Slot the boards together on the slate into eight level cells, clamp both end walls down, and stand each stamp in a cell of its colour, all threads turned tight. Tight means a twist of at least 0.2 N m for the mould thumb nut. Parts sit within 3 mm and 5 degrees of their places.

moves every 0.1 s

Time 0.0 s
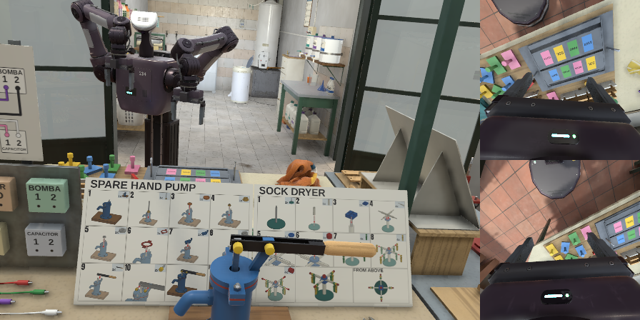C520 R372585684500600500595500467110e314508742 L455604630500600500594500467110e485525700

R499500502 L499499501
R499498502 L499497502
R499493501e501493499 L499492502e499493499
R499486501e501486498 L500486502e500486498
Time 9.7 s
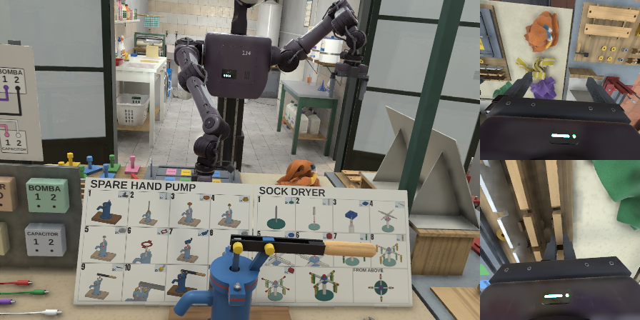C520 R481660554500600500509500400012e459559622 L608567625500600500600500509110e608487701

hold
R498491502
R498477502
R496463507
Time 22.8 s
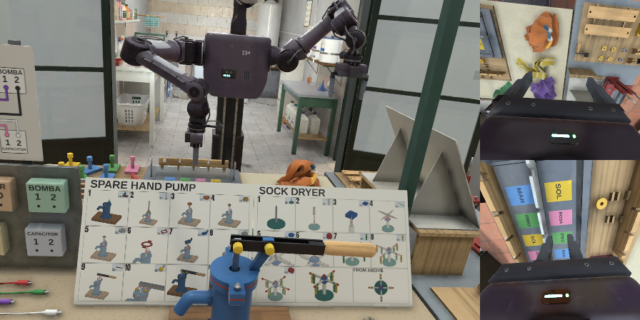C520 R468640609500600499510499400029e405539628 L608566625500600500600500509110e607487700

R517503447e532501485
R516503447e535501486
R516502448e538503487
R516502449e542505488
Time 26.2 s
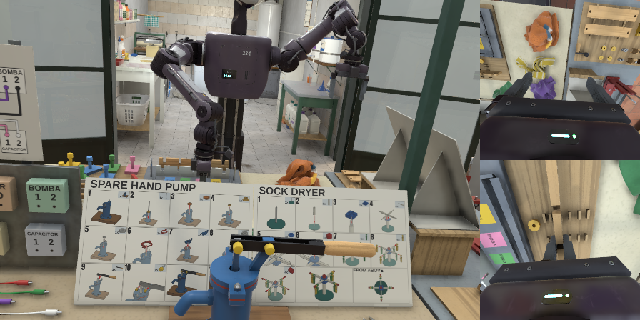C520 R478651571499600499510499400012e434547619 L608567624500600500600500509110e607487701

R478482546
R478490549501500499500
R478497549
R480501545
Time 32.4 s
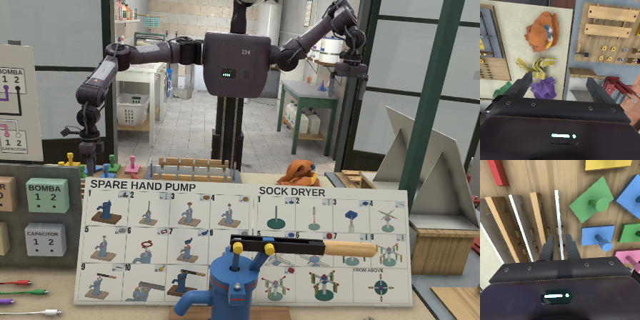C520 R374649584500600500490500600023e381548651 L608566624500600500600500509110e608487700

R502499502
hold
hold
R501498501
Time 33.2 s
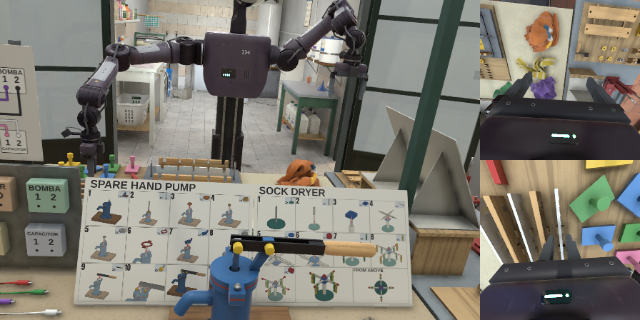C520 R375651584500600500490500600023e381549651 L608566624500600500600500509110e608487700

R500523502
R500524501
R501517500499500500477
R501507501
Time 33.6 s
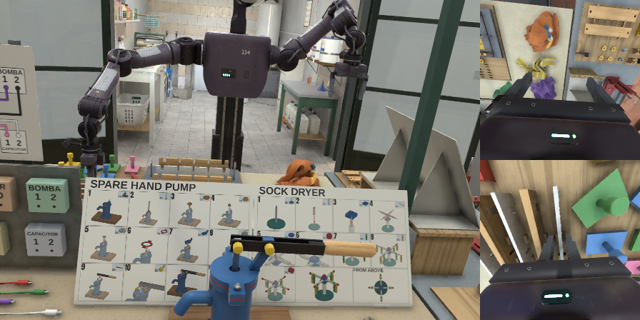C520 R375660584500600500490500600023e384553649 L608566624500600500600500509110e608487700

hold
hold
R500498501
hold
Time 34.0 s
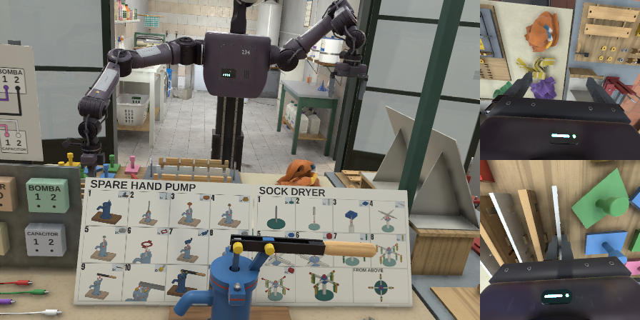C520 R375660584500600500490500600005e383553649 L608566625500600500600500509110e608487700

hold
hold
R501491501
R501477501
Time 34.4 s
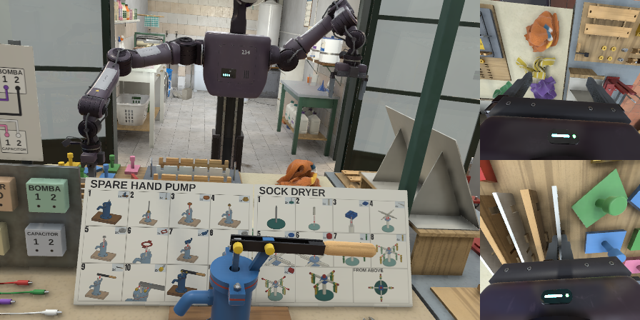C520 R375658584500600500490500600005e383553649 L608566624500600500600500509110e608487700

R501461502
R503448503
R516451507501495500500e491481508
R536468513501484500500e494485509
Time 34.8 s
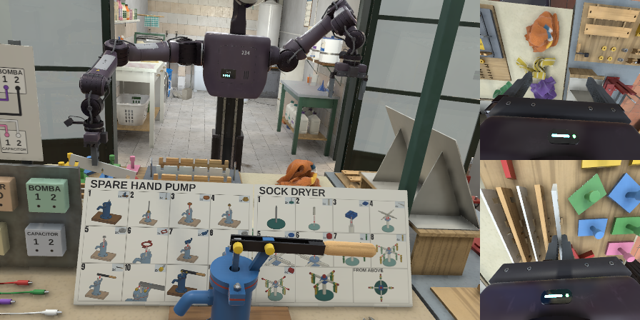C520 R378640585500600499487501599006e378545655 L607566625500600500600500509110e608487700

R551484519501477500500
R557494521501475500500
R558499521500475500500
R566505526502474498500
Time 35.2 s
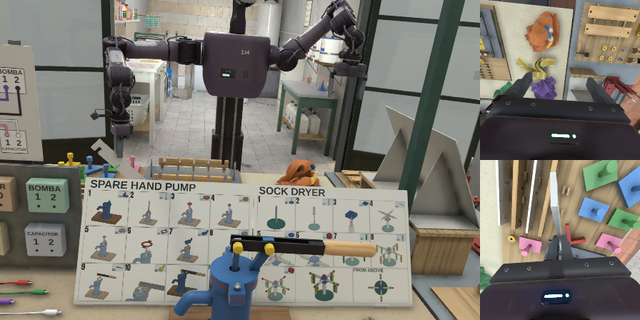C520 R402632591497600496450502586005e376542658 L607566624500600500600500508110e607487700

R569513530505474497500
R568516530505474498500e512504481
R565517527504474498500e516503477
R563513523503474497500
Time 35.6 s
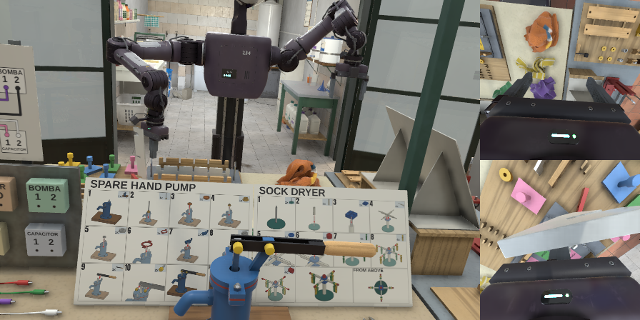C520 R431635601497600499420498559000e381543650 L609567625500600500600500509110e608487700

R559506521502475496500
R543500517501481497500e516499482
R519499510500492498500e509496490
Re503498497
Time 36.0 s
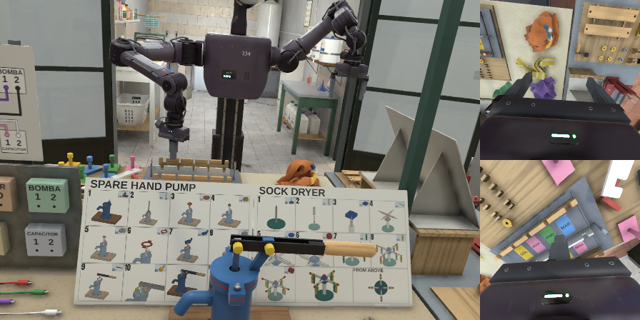C520 R446636605499600500409499541000e388543642 L608567625500600500600500509110e607488701

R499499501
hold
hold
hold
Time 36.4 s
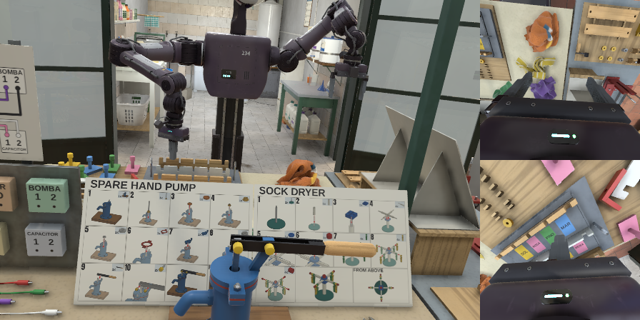C520 R446636605500600500409500541000e387543642 L608567624500600500600500509110e607488700

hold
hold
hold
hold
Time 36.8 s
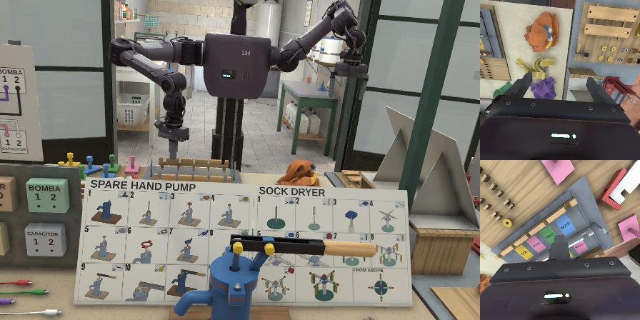C520 R446635605500600500409500541000e387543643 L608566625500600500600500509110e607488700

R500500500500500500540
R500500501500500500540
R499499501500500500540
R499499501500500500540
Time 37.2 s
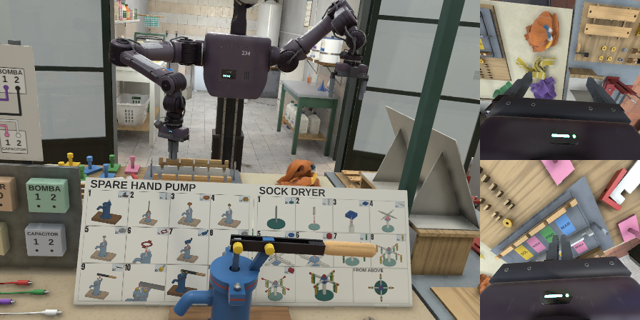C520 R446635605500600500409500541012e387543642 L608567624500600500600500509110e607488700

R500499501500500500540
hold
hold
R499500501
hold
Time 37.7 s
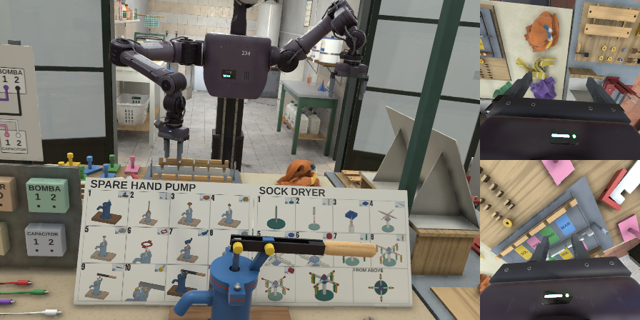C520 R446636605500600500409500541045e387543642 L608566624500600500600500509110e607488700

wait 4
R499500501
hold
hold
R487501498500503500512
R473503495499506500500
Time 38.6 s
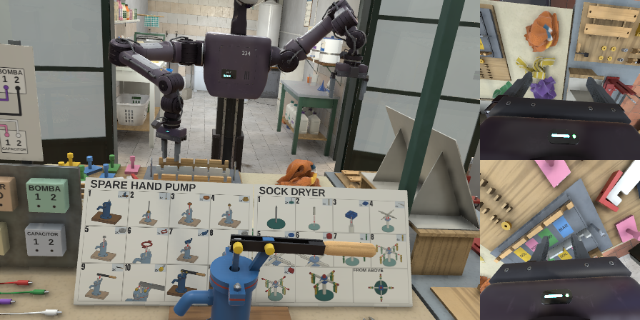C520 R442636604500600500410500544045e386543644 L608567624500600500600500509110e607488700

R460505492499509500500
R451507489500511500500
R447507487500513499500
R446507487499513499500
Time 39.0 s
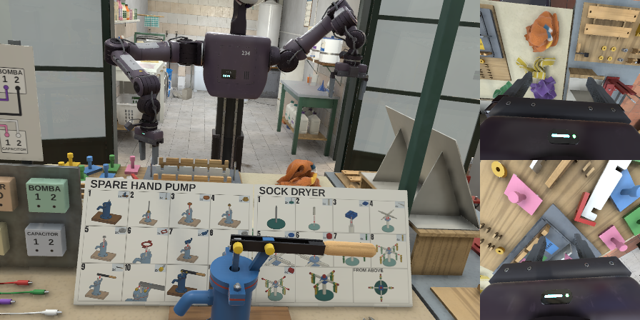C520 R420639600501600500419501559057e379544654 L608566625500600500600500509110e607488700

R446507487499513500500
R447507487500513500500
R448507487500512500500e497498505
R448507488499512501500
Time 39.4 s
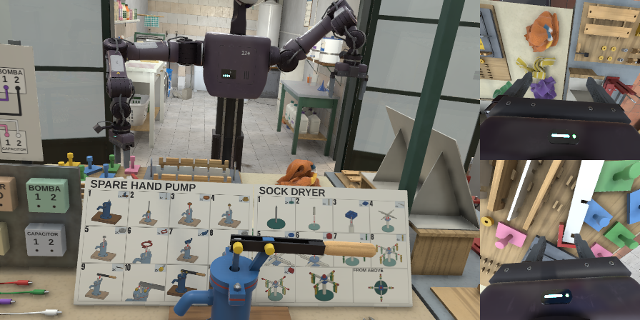C520 R396643595501600500432501573057e376544660 L608566624500600500600500509110e607487700

R447506487499513501500
R447507488500513500500
R449507488499513500500
R453509489499512500500
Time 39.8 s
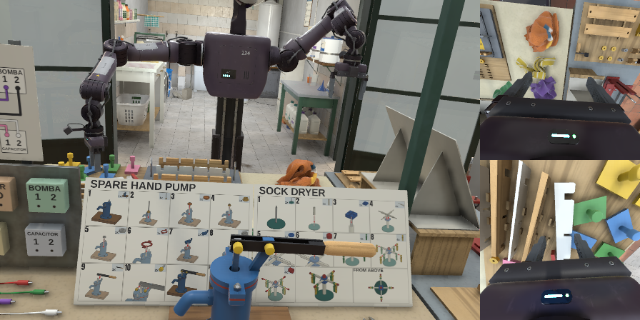C520 R373647590501600499448501585057e376545659 L608566624500600500600500509110e607487700

R466512492500508500500
R482513496500504501500
R493508499
R499502501
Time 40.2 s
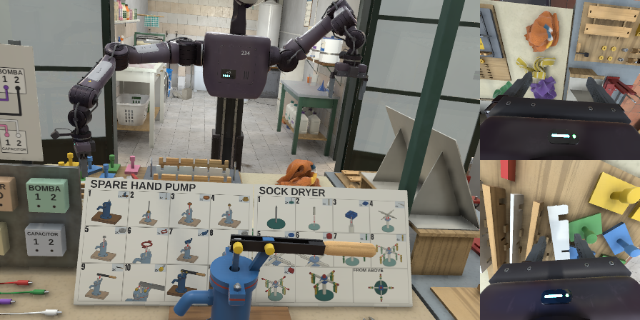C520 R365651588501600499453501588057e379548654 L608566624500600500600500509110e607487700

R501499502
hold
hold
hold
R502499501
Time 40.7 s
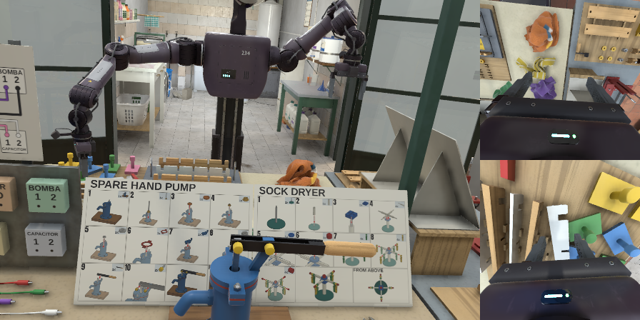C520 R365651588500600499453501588057e379548654 L608566624500600500600500509110e607487700

hold
hold
hold
R501509501
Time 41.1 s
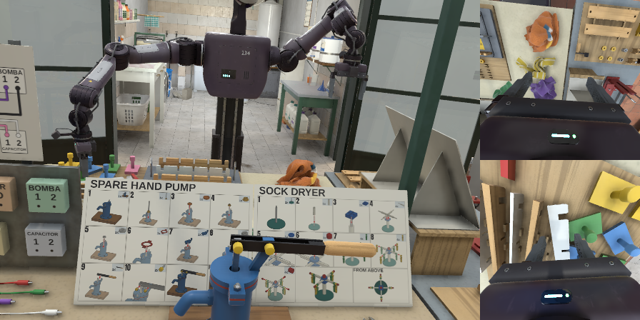C520 R366652588500600499453501588057e379548654 L608566624500600500600500509110e607487700

R502520501
R502523501
R501520501501500500500
R501511501
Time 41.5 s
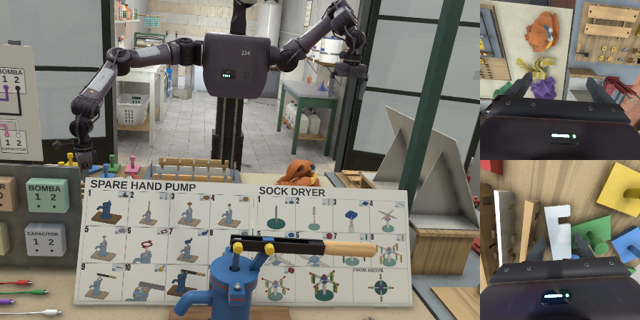C520 R366661588501600500453500588057e382553651 L608566624500600500600500509110e607487700

R500503501
hold
R500498502499500501460
R501498501500500501460
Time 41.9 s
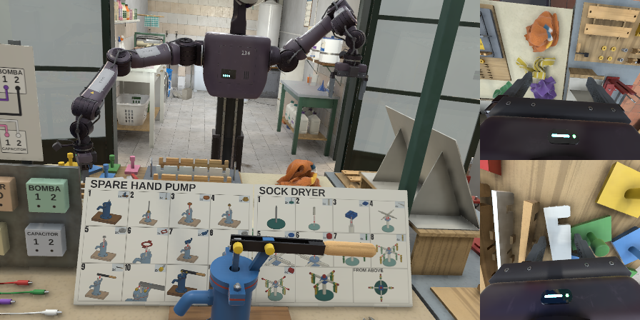C520 R366662588500600500453500588057e382553651 L608566625500600500600500509110e607487700

R501499501500500500460
hold
hold
R501498501500500500460
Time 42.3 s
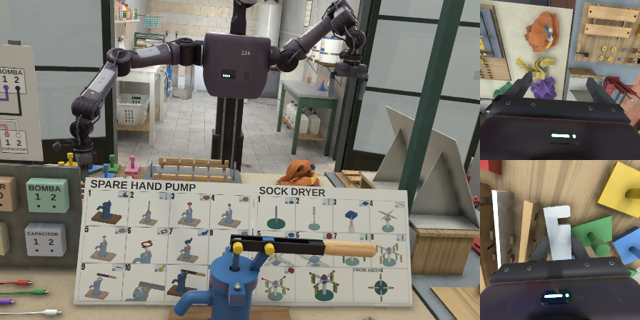C520 R366662588500600500453500588043e382553651 L608566624500600500600500509110e607487700

R500498501500500500490
R500499501500500500490
R501499502500500500490
hold
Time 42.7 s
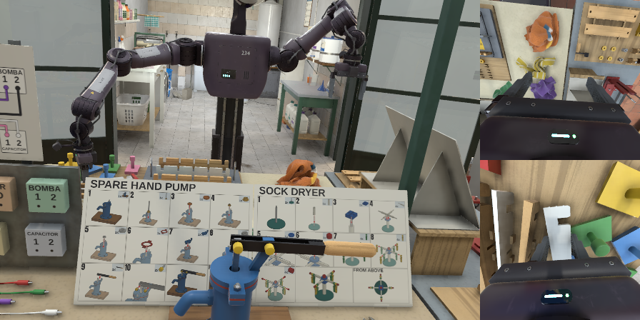C520 R366662588500600500453500588043e382553650 L608566624500600500600500509110e607487700

hold
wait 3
L502500502499499501500
L504501503499498501500
L506502505498497502500
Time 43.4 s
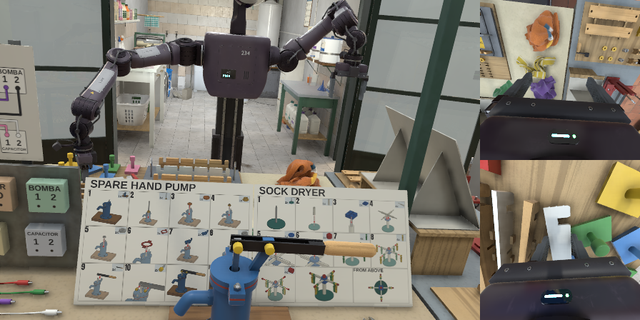C520 R366662588500600500453500588043e382553651 L608567625499600499599501510110e608488701

L507503507497495503500e505506508
L508504508497494504500e505507511
Re502498496 L508505508496493505500e508510513
L508507507495493506500e510513515
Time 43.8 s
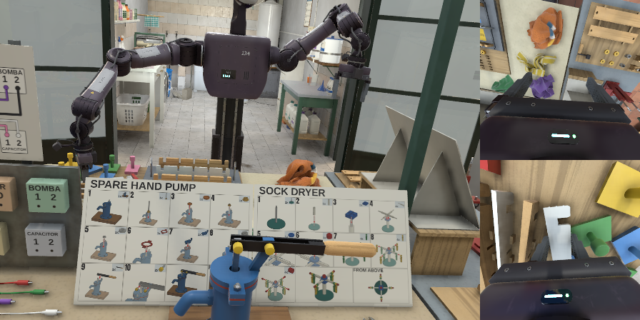C520 R366662588500600500453500588043e382553650 L611568627493600494598508519110e611492707

L507510507495492507500e511516516
L505513507495492508500e512520516
L501515505494492510500e513523516
L496517503494492511500e514527515
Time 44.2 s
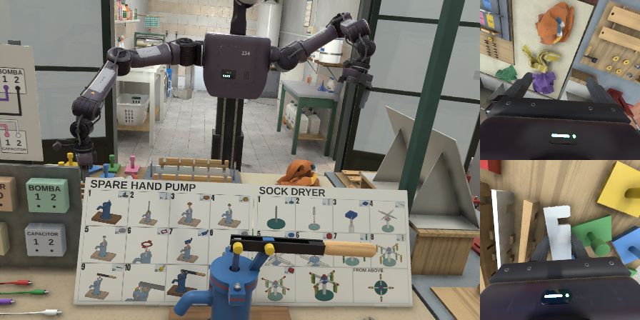C520 R366662588500600500453500588043e382552650 L613574629481597485593522529110e617501715

L491518500495493512500e514529512
L486519497495494512500e514532508
L481520493495496513500e514534505
L474519489495497514500e514536501
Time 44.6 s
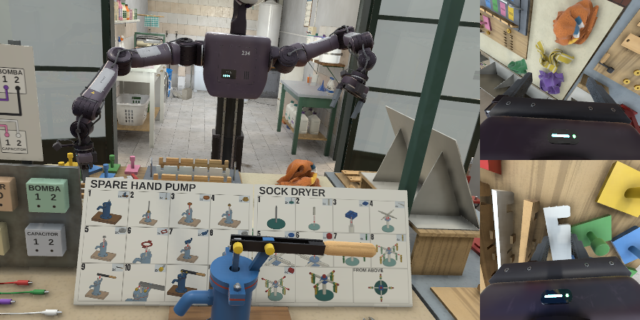C520 R366662588500600500453500588043e382552650 L607583627465590476584542535110e623515720

L468517486495498513500e512536495
L463514484496500513500e512536491
L458511482496502513500e510535484
L454508481497503512500e510532481
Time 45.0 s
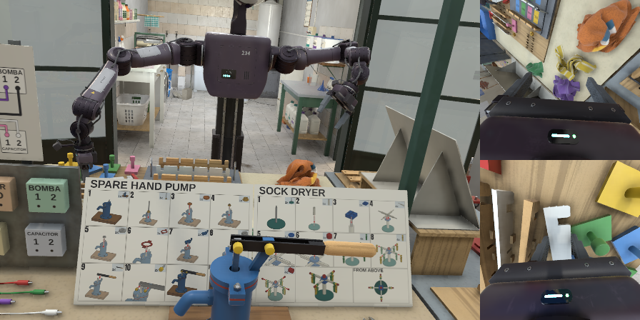C520 R366662588500600500453500588043e382552650 L591589620447580471573560533110e628530717

L450505483497505511500e507528477
L449501484497506509500e506524474
R500499501 L449499486498507507500
L449497489499507506500
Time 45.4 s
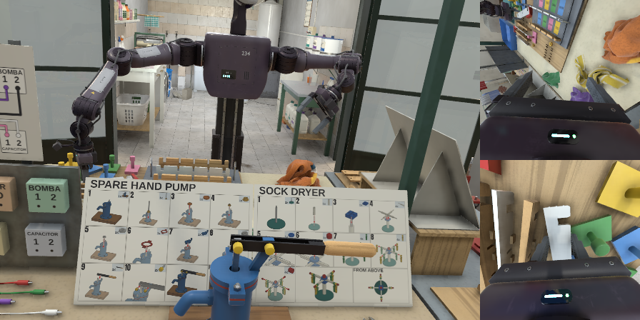C520 R366662588500600500453500588043e382553650 L568591613434571475566571525110e630540706

Re502500497 L451496492499507505500e501509469
L455494495499508504500e500503470
L457494497499508502500e499500468
L462496500500507500500e497498470
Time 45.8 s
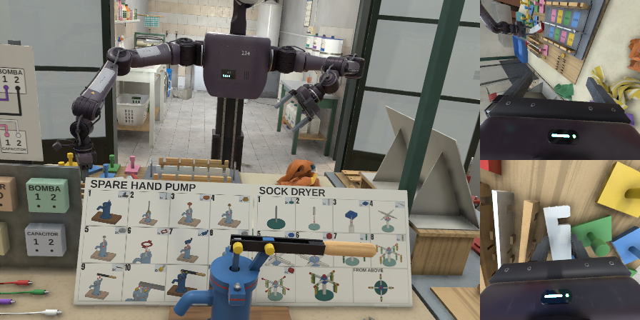C520 R366662588500600500453500588043e382552650 L547589611428567483565574517110e630543693

L467496503500506500500e498495475
L471497504499506499500e497494477
L476498504500505498500e497491478
L481499504500504498500e495492481
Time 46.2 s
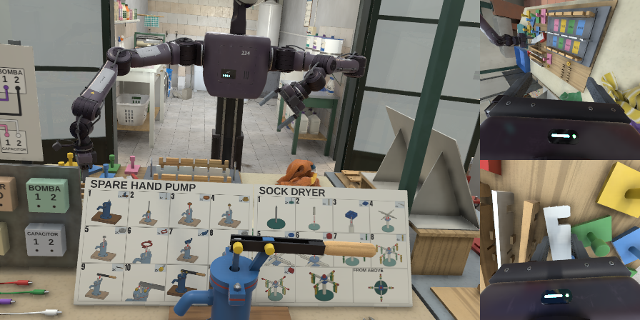C520 R366662588500600500453500588043e382552650 L534588613428568489567573511110e628540684

L485499504500504498500e497493484
L489500505500503498500e495492487
L492499504500502499500e498493491
L495499503
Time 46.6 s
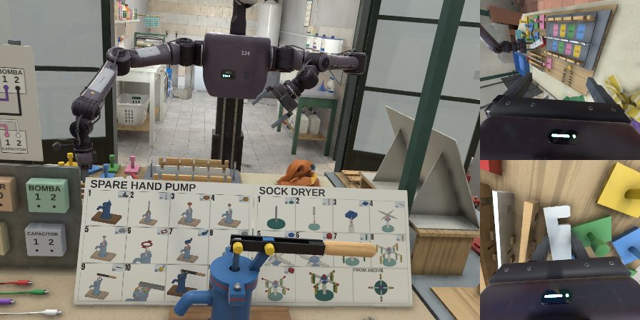C520 R366662588500600500453500588043e382552650 L528588614429570493570571508110e626536679

L498500502500501499500
hold
hold
hold
hold
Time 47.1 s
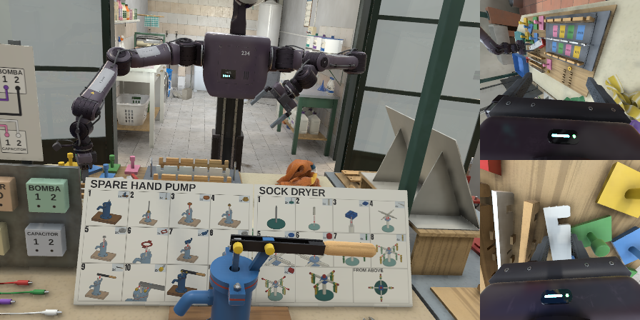C520 R366662588500600500453500588043e382552650 L527588614430571493571570507110e626536678

hold
L502499502
L502499503
hold
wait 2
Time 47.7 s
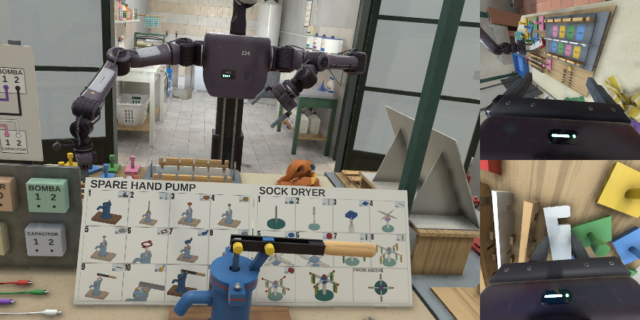C520 R366662588500600500453500588043e382552650 L528588615430571493571570507110e626536678

R501483501
R502466501
R509454502500499499500
R520450503500496497500
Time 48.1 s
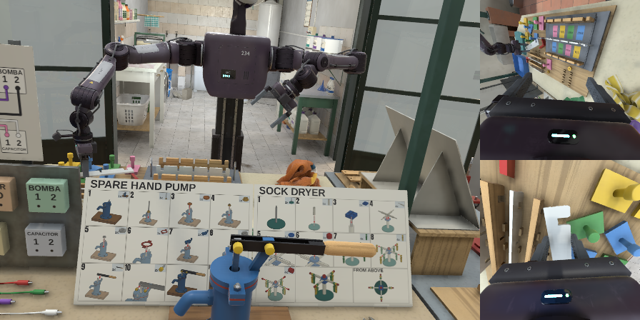C520 R367649588501600499452501588043e378547655 L527588615430571493571570507110e626536678

R539461504501491494500
R556477505501486491500
R564485504501484489500
R565487505500484489500
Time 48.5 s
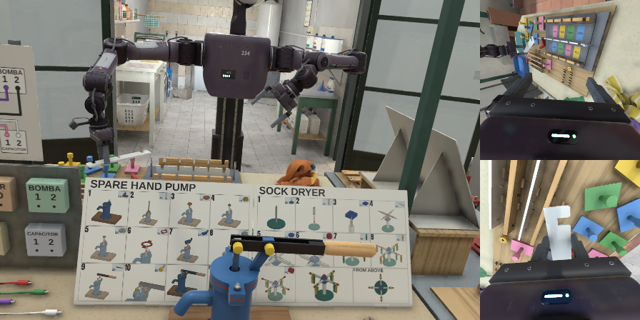C520 R389637588512599501437507578043e377543658 L528588615430571493571570507110e626536678

R566488505499484489500e504496493
R566487506498484488500
R566486505498485488500
R565487505497485488500
